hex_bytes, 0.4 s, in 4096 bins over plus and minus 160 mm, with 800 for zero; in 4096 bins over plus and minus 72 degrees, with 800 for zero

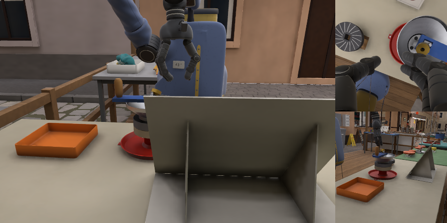R 36 151 826, 5 98 -20, -97 0 -23, 43, tips 0 -33 176, 15 32 178, -15 32 178. Base. Camera 1185, 0 32 95, 100 0 0

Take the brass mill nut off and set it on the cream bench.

85692E7E0713951AB8B72800800800800800800800800800800800800
